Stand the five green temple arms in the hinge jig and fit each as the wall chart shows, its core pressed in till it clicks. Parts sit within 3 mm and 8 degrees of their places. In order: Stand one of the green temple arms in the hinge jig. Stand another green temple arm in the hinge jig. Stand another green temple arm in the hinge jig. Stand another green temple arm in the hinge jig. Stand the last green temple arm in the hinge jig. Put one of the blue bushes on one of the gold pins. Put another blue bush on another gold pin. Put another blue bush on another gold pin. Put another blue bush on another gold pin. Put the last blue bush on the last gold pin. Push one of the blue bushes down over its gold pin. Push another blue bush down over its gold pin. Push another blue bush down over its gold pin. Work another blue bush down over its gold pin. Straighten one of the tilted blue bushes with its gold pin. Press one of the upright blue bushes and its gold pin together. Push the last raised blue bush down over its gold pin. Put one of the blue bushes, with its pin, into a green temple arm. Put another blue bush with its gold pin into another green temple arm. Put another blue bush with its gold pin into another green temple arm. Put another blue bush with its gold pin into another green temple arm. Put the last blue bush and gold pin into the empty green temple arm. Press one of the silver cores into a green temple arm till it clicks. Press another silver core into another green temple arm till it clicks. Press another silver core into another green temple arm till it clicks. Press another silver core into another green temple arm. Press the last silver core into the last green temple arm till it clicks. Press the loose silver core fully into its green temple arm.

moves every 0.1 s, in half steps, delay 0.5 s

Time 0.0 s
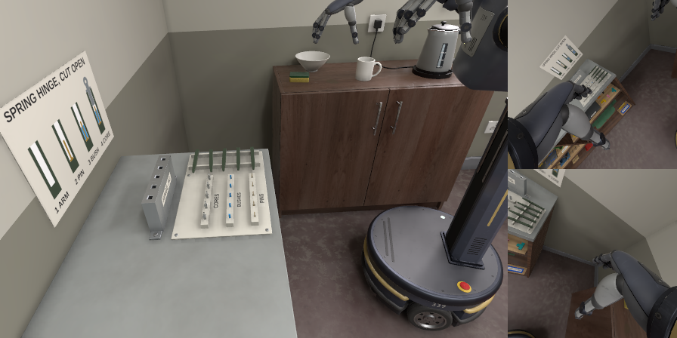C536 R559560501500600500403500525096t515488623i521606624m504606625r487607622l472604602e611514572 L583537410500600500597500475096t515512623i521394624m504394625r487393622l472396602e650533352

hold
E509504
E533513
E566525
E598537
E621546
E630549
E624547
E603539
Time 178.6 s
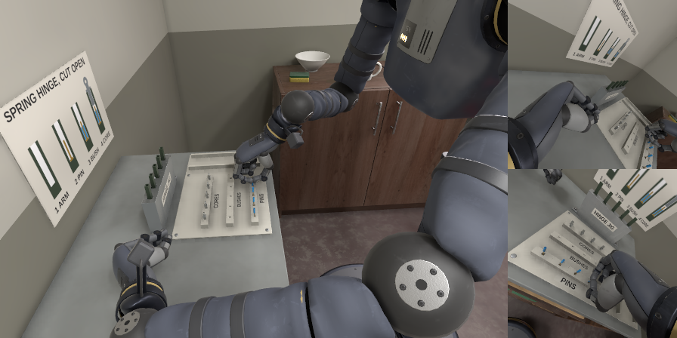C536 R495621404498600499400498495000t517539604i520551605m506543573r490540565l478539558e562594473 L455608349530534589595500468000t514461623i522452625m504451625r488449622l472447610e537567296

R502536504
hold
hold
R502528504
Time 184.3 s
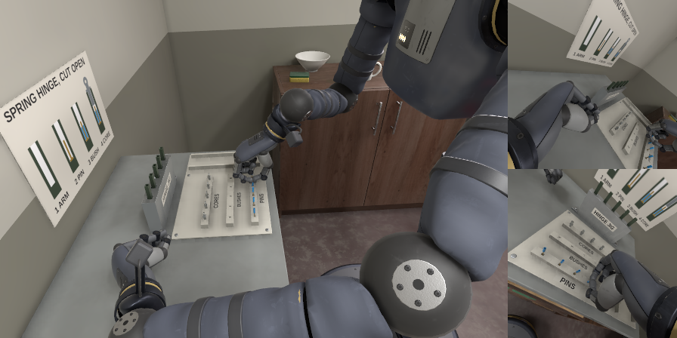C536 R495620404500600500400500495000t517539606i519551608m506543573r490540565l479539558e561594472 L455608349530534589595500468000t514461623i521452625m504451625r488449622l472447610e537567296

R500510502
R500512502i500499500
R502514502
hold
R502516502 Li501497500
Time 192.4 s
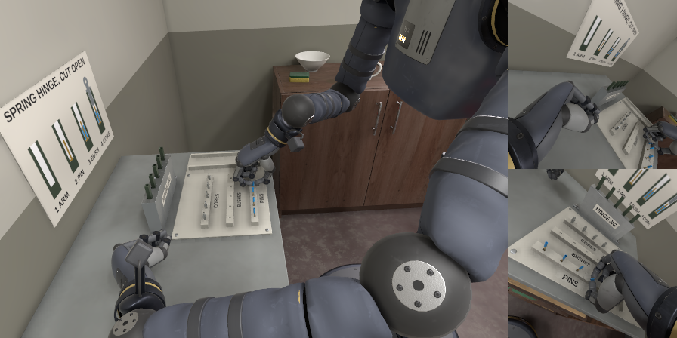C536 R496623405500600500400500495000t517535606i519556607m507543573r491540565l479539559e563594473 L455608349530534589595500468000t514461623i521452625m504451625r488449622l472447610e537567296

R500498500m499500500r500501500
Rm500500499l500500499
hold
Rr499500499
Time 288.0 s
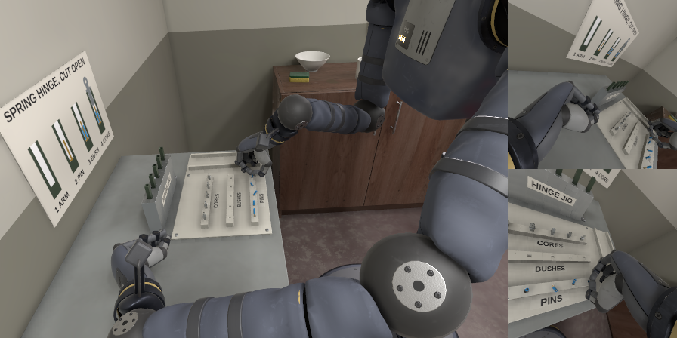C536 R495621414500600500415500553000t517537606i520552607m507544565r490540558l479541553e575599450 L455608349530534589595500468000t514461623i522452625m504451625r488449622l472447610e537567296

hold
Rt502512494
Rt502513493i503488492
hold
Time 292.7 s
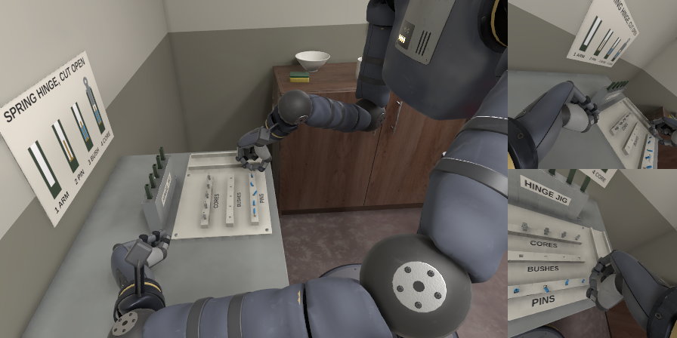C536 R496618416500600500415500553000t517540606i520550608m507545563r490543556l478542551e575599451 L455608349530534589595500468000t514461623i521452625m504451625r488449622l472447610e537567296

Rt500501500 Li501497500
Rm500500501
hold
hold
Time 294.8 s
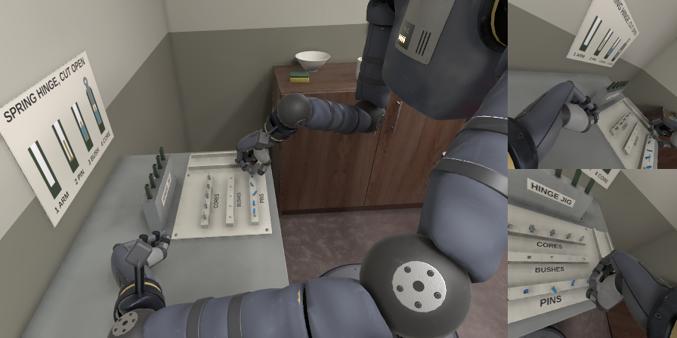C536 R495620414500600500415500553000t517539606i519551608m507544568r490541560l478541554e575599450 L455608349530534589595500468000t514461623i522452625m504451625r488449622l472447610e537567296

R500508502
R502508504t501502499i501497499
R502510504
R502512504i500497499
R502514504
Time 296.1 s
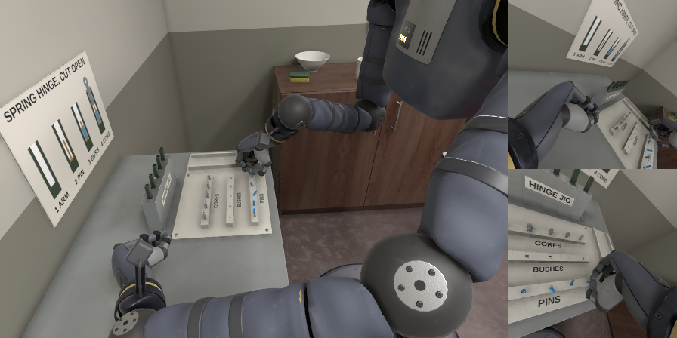C536 R495621414499600500415499553000t517538605i520550606m507544568r490541560l478541554e575599451 L455608349530534589595500468000t514461623i522452625m504451625r488449622l472447610e537567296

R504524502
R504528502
R504532502
R504534502
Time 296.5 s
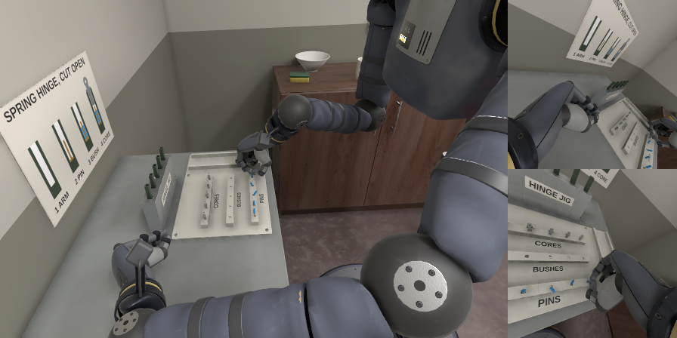C536 R495621414499600499415499553000t517538605i520550606m507544568r490541560l478541554e575599451 L455608349530534589595500468000t514461623i522452625m504451625r488449622l472447610e537567296

R504536502
R506536502
hold
hold
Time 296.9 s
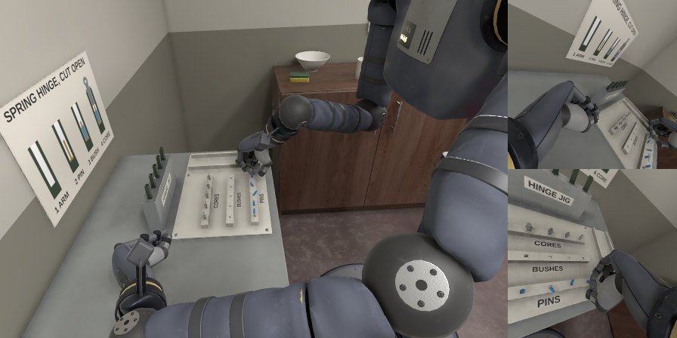C536 R495622415498600499415499553000t517538603i520551605m507544568r490541560l478541554e576599452 L455608349530534589595500468000t514461623i522452625m504451625r488449622l472447610e537567296

hold
R504536502
hold
R506538502
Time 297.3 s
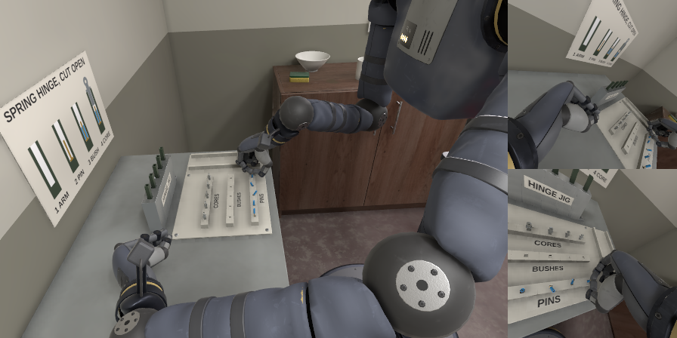C536 R495622415498600499415499553000t517538603i520551604m507544568r490541560l478541554e576599452 L455608349530534589595500468000t514461623i522452625m504451625r488449622l472447610e537567296

R506540502
hold
hold
R504540502
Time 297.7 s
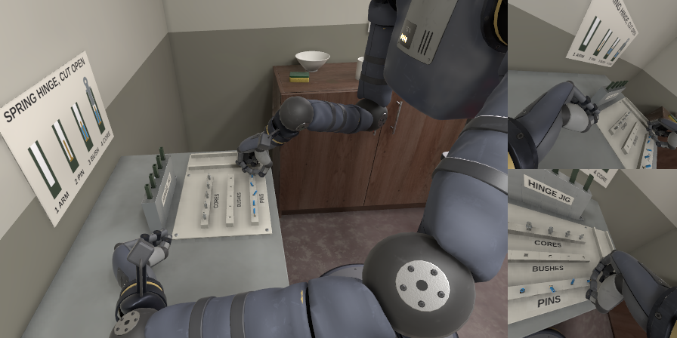C536 R495622415498600499415499553000t517538603i520551604m507544568r490541560l478541554e576599452 L455608349530534589595500468000t514461623i522452625m504451625r488449622l472447610e537567296

hold
hold
R504532502
R504524502
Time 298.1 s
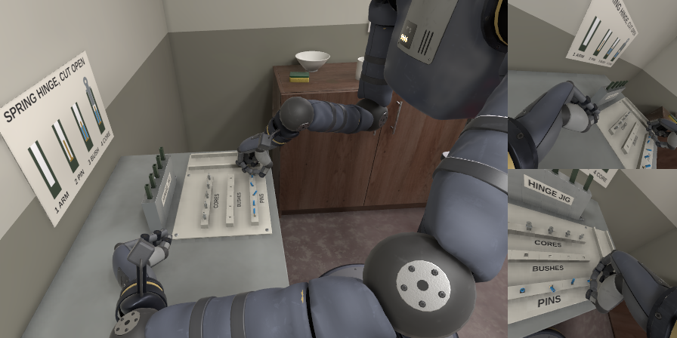C536 R495622415497600498415498553000t517538602i520551604m507544568r490541560l478541554e577599452 L455608349530534589595500468000t514461623i522452625m504451625r488449622l472447610e537567296

R502516502
R502508500
R502504500
R500502500
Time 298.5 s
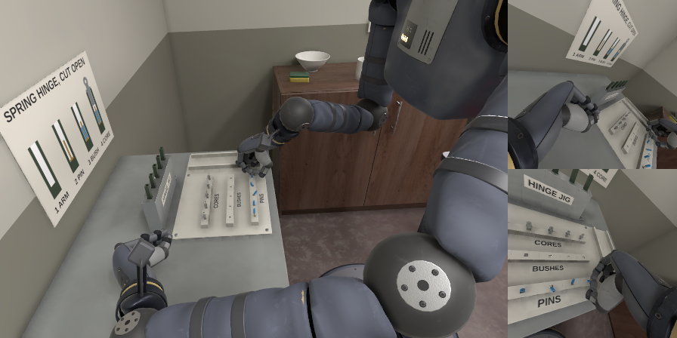C536 R495622415498600499415499553000t517538602i520551604m507544568r490541560l478541554e576599452 L455608349530534589595500468000t514461623i522452625m504451625r488449622l472447610e537567296

R500498500t500501499i500499499
R500494500t500499499i500501499
R500492500t500497500i500502499
R500492498t500496500i500504499
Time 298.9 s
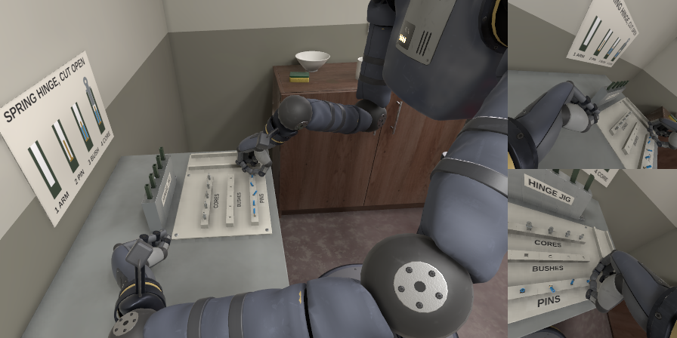C536 R495621415499600499415500553000t517538605i520550606m507544568r490541560l478541554e576599451 L455608349530534589595500468000t514461623i522452625m504451625r488449622l472447610e537567296

R500490492500502500500i499508501m500500502r500500502l500500502
R499488484500504500500t501504501i500499502m500499506r500499506l501498505
R499492474500504500500t501503501i500498502e487498481
R498498466500504500500t500503501e485498477
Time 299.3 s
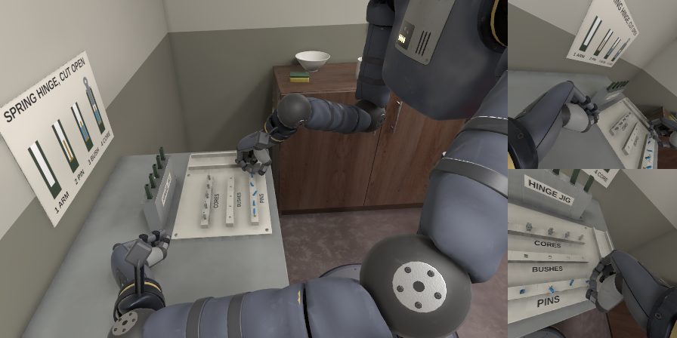C536 R495620415500600500415500553000t517537605i520551606m507544568r490541560l478541554e575599450 L455608349530534589595500468000t514461623i522452625m504451625r488449622l472447610e537567296

R500502468t500503500i500498500l500500501e487498483
R501504476t500504500e486498493
R499504488t500504500e484498505 Li500498500
R500506498t500500499e487500511
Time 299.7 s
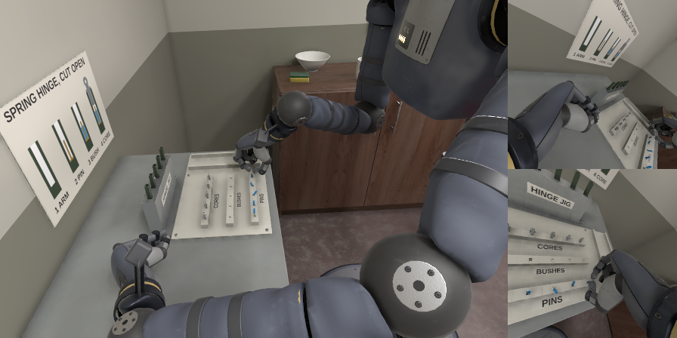C536 R495618411500600500416500555000t518538606i519553607m507543573r490540565l479539559e573599447 L455608349530534589595500468000t514461623i522452625m504451625r488449622l472447610e537567296

Rt500501499i500497499m500500498r500500498l500501498e492500508
R500500500m500500497r500500497l501500497
Rt501502499m500500497r500500497l501500497
Rm500500497r500500497l500501498
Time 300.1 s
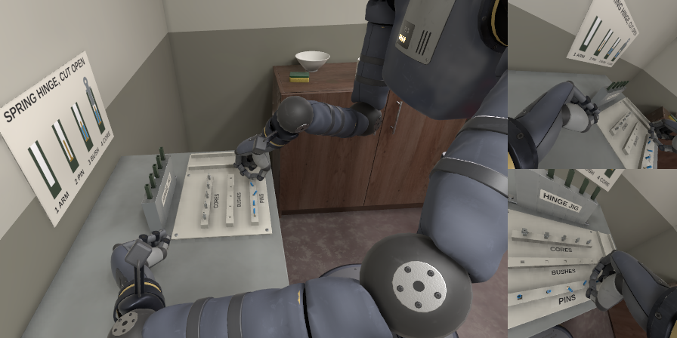C536 R495619406500600500417500556000t517541607i519552608m507543574r490540566l479539560e570598445 L455608349530534589595500468000t514461623i521452625m504451625r488449622l472447610e537567296

Rr500501498
Rm500501498r500501498l500501499
hold
hold
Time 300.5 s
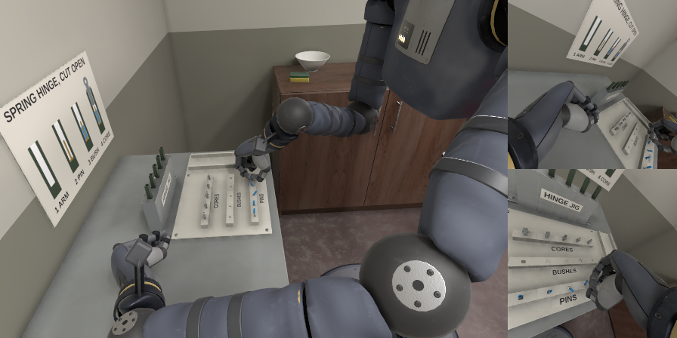C536 R495619406500600500417500556000t517540606i519551608m507543571r490540563l479539557e569598446 L455608349530534589595500468000t514461623i521452625m504451625r488449622l472447610e537567296

R500502498
R502504498 Li501497500
R502504498
R500506500
R500506500
R500508502
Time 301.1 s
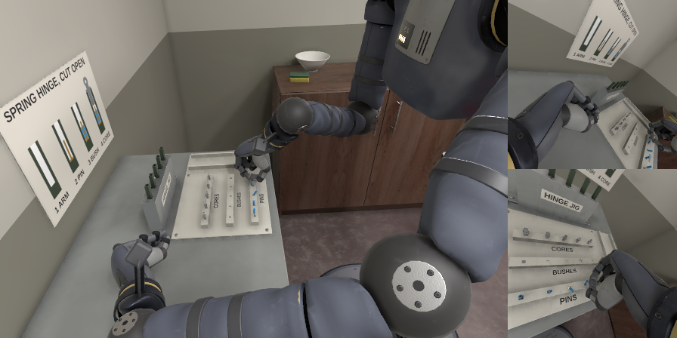C536 R495619406500600500417500556000t518540606i519551608m507544568r490541561l479540555e569598446 L455608349530534589595500468000t514461623i521452625m504451625r488449622l472447610e537567296

R502508502
R504510502
R504512500
R506514500
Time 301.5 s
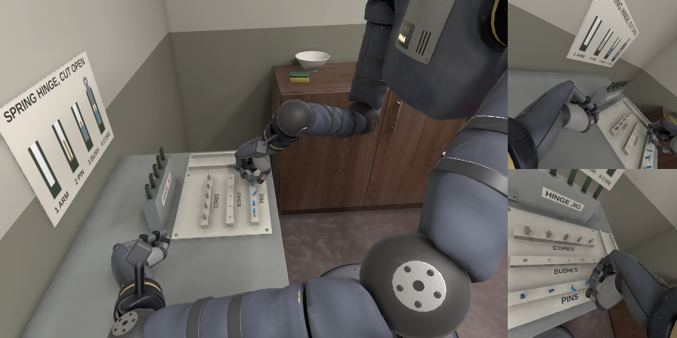C536 R495620405500600500417500556000t518540606i519551608m507544568r490541561l479540555e570598446 L455608349530534589595500468000t514461623i522452625m504451625r488449622l472447610e537567296

R508516502 Li500498500
R508516502
hold
R506516502
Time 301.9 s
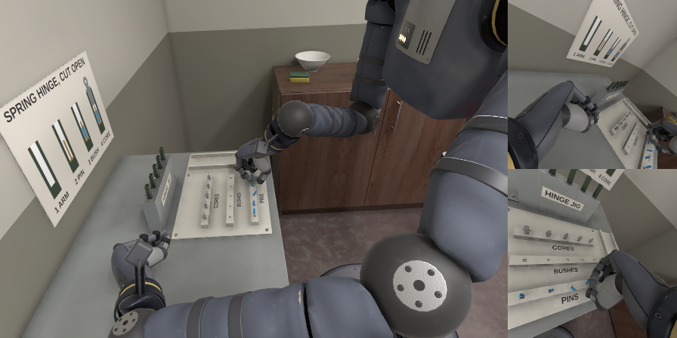C536 R495620405499600499417500556000t518540605i519552607m507544568r490541561l479540555e570598447 L455608349530534589595500468000t514461623i522452625m504451625r488449622l472447610e537567296

hold
hold
hold
R504520502
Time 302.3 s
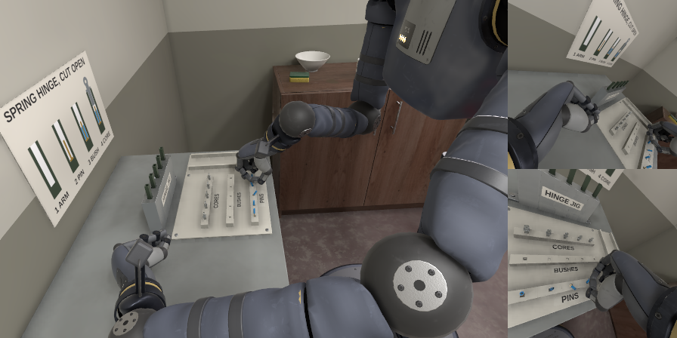C536 R496621406499600499417499556000t518540605i519551606m507544568r490541561l479540555e571598447 L455608349530534589595500468000t514461623i522452625m504451625r488449622l472447610e537567296

R504522502
R504524502
R506528502
R506530502i500498501
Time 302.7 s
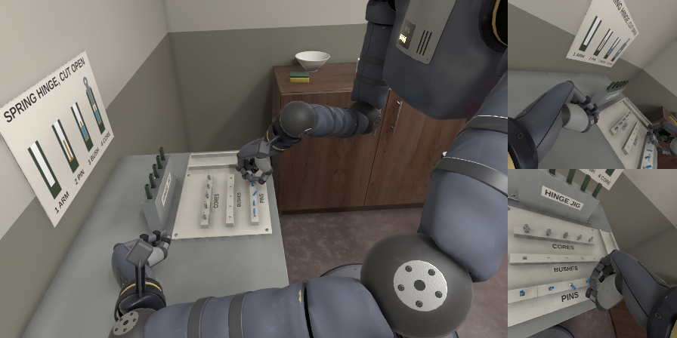C536 R496621406499600499417499556000t518540605i519551606m507544568r490541561l479540555e571598447 L455608349530534589595500468000t514461623i522452625m504451625r488449622l472447610e537567296

R506532502
hold
R506532502
hold
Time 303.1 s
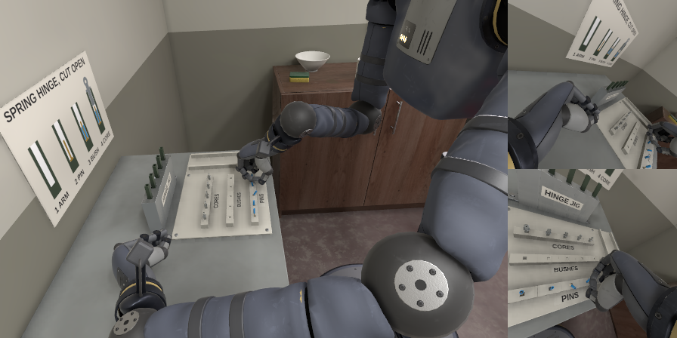C536 R496621406498600499417499556000t518540604i519551605m507544568r490541561l479540555e571598447 L455608349530534589595500468000t514461623i522452625m504451625r488449622l472447610e537567296

R504530500
hold
hold
R504532500
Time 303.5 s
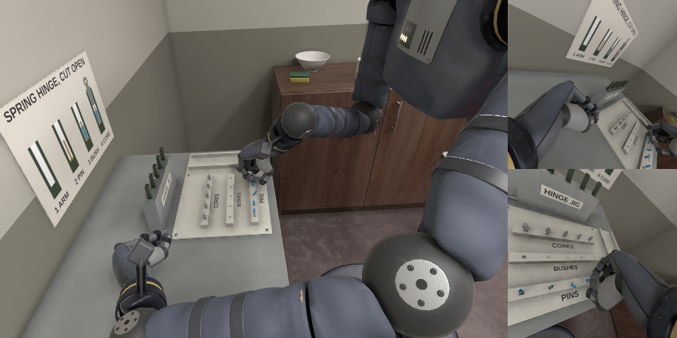C536 R496621406498600499417499556000t518540603i520551604m507544568r490541561l479540555e572598448 L455608349530534589595500468000t514461623i522452625m504451625r488449622l472447610e537567296

R504534500
R504536500
R504536500
R504536500
R504538500
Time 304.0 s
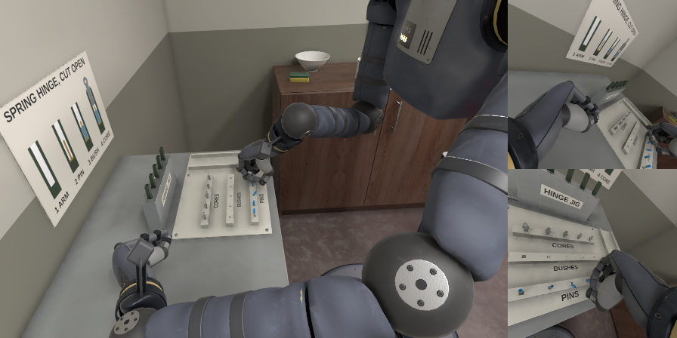C536 R496622406498600499417499556000t518540603i520551604m507544568r490541561l479540555e572598448 L455608349530534589595500468000t514461623i522452625m504451625r488449622l472447610e537567296

R504538500504500494500
hold
hold
R504528500
R504520500
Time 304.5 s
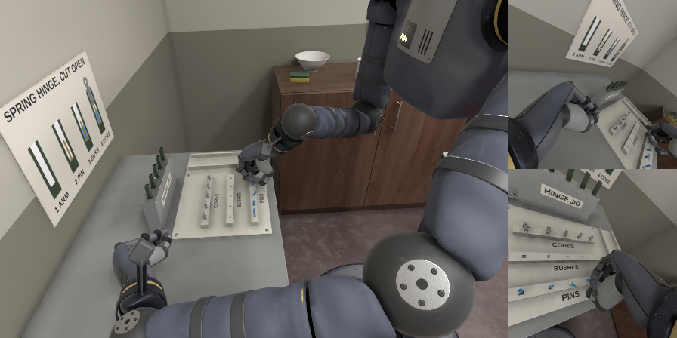C536 R496622406497600498417499556000t518540602i520551604m507544568r490541561l479540555e572598448 L455608349530534589595500468000t514461623i522452625m504451625r488449622l472447610e537567296

R502514500
R502508500
R502504500
R500500500
R500498500t500500501i499501501m499499501r500500501
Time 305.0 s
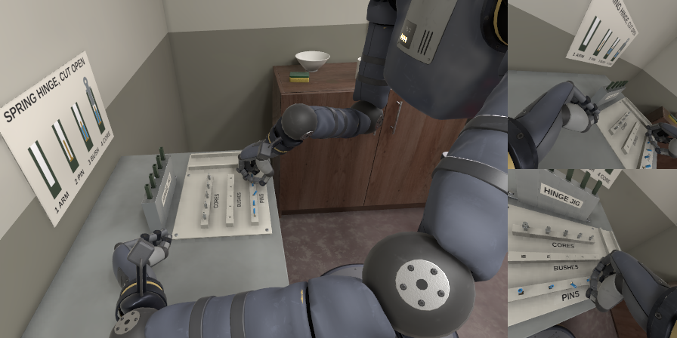C536 R496622406498600499417499556000t518540603i520551604m507544568r490541561l479540555e572599447 L455608349530534589595500468000t514461623i522452625m504451625r488449622l472447610e537567296

R500496500t500496501i499506501m499500502r500499503l500500502
R500492500t500494501i499509501r500499505l500500503
R500490498m500500502r500499503l500500502
R502488492500502500500t500497500m500500502r500500502l500500501
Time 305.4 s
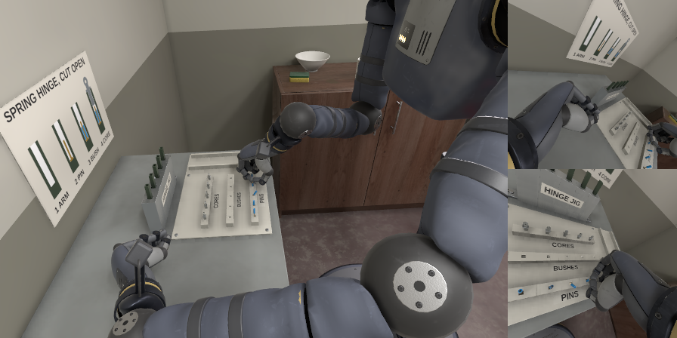C536 R496621406500600500417500556000t517540605i519551607m507544568r490541561l479540555e571599447 L455608349530534589595500468000t514461623i522452625m504451625r488449622l472447610e537567296

R503488482500504500500t500505500i500495500m500500504l500499502e487498487
R504494472500506500500i500495500e477496487
R506498464500506500500t500504500i500495500m500500502e473496487
R506502468t500502500i501495500e477496491
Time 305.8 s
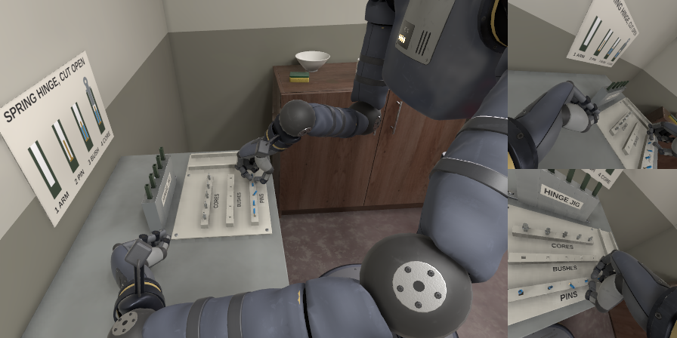C536 R496620406500600500417500556002t517535607i518559608m506544570r490540565l478540558e571598446 L455608349530534589595500468000t514461623i522452625m504451625r488449622l472447610e537567296

R505504476e482496495
R503506486500500500500t500503500e486498501
Rt500500499i500498499e486498507
R500502500t500502498i500496498m500500498r500500498l501500498
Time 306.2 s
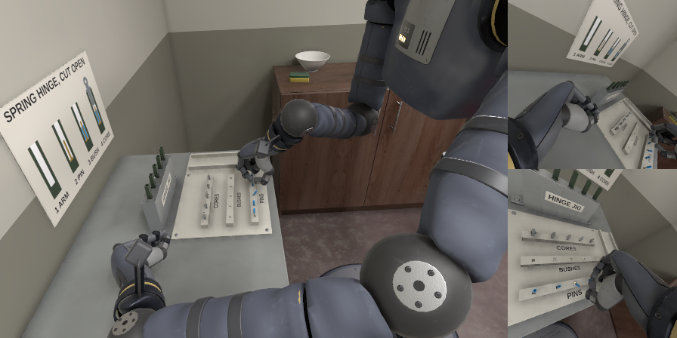C536 R497618399500600500420500559000t517539607i519555608m506544574r490540566l478539560e567598443 L455608349530534589595500468000t514461623i522452625m504451625r488449622l472447610e537567296

R500502500m500500497r500500497l501500497
Rm500500497r500500497
Rm500500497r500500497l500500498
Rr500501498l500501498
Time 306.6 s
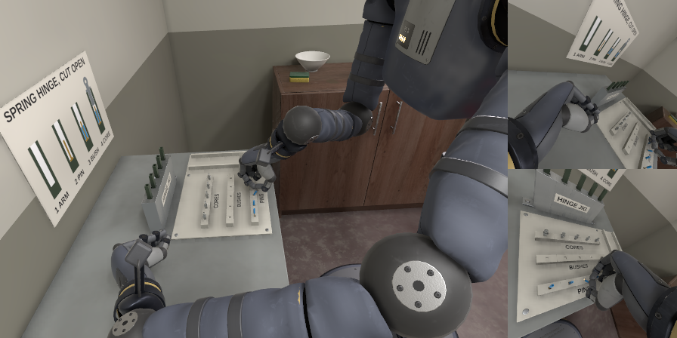C536 R498619397500600500420500560000t517540607i519552609m506544574r490540566l478539560e563597443 L455608349530534589595500468000t514461623i522452625m504451625r488449622l472447610e537567296

Rm500500498
hold
hold
R502500504
R506502508
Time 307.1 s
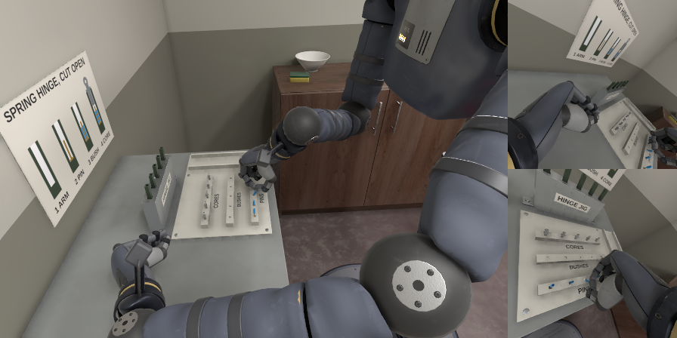C536 R498619396500600500420500559000t517540606i519551608m506544569r490541561l479540555e563597443 L455608349530534589595500468000t514461623i522452625m504451625r488449622l472447610e537567296

R507506510
R504508508i501498498
R502508504r499500499
R500506500 Li500498500
R498502498
R496498498
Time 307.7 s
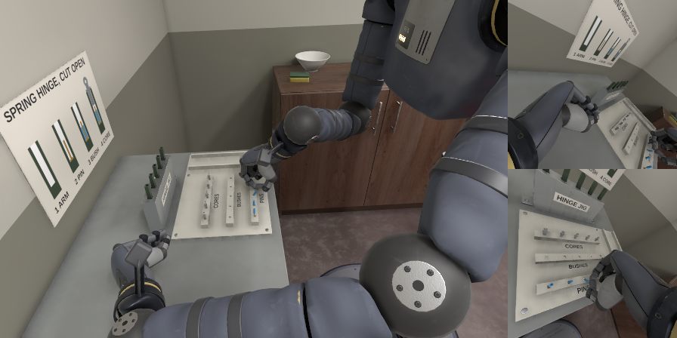C536 R499619397500600500420500559000t517540606i519551608m506544568r490541561l479540555e564597445 L455608349530534589595500468000t514461623i522452625m504451625r488449622l472447610e537567296

R494498498i500499499
R496498498
R496498498
R496500498
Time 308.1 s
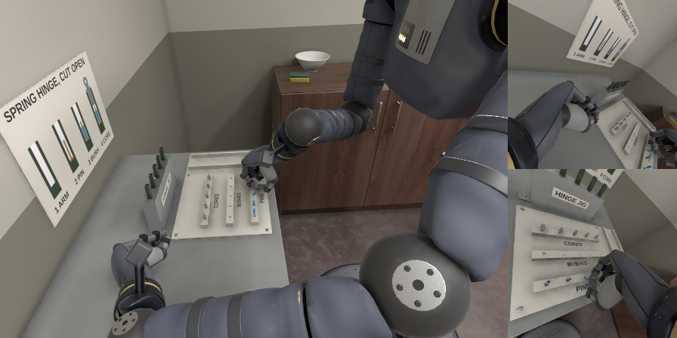C536 R499621398500600500420500559000t517540606i520551608m506544568r490541561l479540555e565597445 L455608349530534589595500468000t514461623i521452625m504451625r488449622l472447610e537567296

R496500498i500498499
hold
R496500500 Li501497500
hold
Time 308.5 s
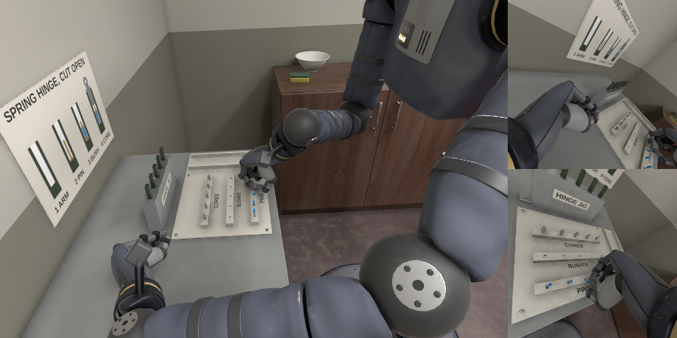C536 R498620398500600500420500559000t517540606i520551608m506544568r490541560l479540555e564597444 L455608349530534589595500468000t514461623i521452625m504451625r488449622l472447610e537567296

hold
hold
hold
hold
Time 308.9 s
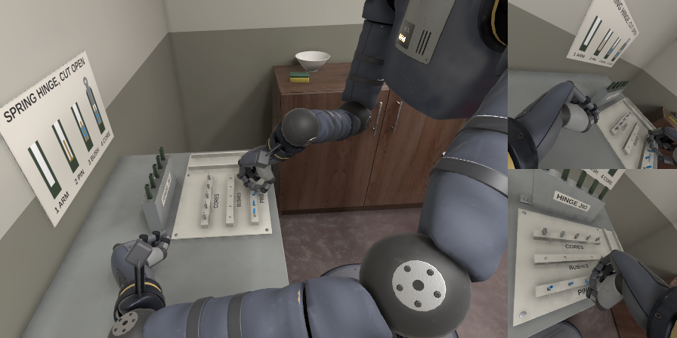C536 R497620397500600500420500560000t517540606i519551608m506544568r490541560l479540555e563597444 L455608349530534589595500468000t514461623i521452625m504451625r488449622l472447610e537567296

hold
Rt500501499
R500498500
R500494500 Li500498500
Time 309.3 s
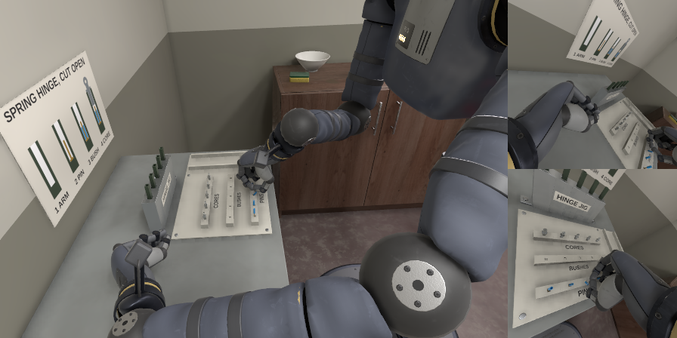C536 R497620397500600500420500559000t517540606i519551608m506544568r490541560l479540555e563597444 L455608349530534589595500468000t514461623i522452625m504451625r488449622l472447610e537567296

R502492500i500499499
R502494496t501498500i500503500m500500502r500500502l500500501
R504496494t500494500i499508500m500500505l501498503
R504500492t500493501i499510501m500500505l500499504e488498503
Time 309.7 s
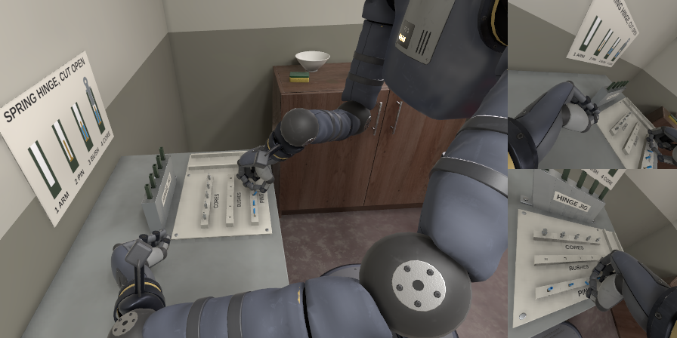C536 R497620397500600500420500559000t517540606i519551608m506544568r490541560l479540555e563597444 L455608349530534589595500468000t514461623i522452625m504451625r488449622l472447610e537567296

R504504492t500495501r500500502e486498505
R502508496i499503500r500500502l500500502e494500504
R502508500m500500501r500500502
R500508500r500500502
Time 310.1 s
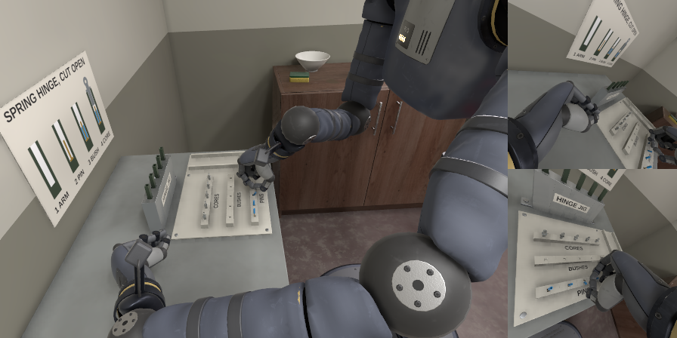C536 R497619397500600500420500559000t518538605i519553607m506544570r490541562l478540556e563597443 L455608349530534589595500468000t514461623i522452625m504451625r488449622l472447610e537567296

R500506500
Rt500501500
hold
hold
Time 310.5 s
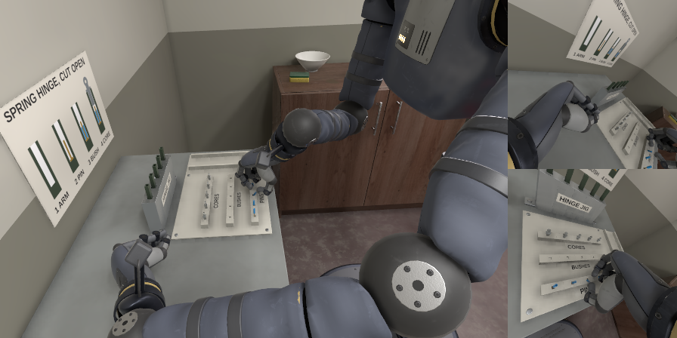C536 R498620395500600500420500559005t517533606i518562608m506544574r490541564l478539560e561597444 L455608349530534589595500468000t514461623i522452625m504451625r488449622l472447610e537567296

hold
hold
R500500500
R498500498
R496500498
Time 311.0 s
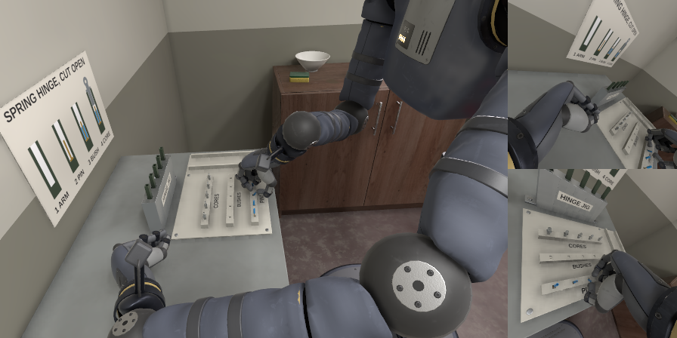C536 R498621395500600500420500559004t518533606i518562608m506544574r490541566l478539560e562597444 L455608349530534589595500468000t514461623i522452625m504451625r488449622l472447610e537567296

R496498500
hold
R498498502
R496498502
hold
R498500502
R498500502t500503500i501497500
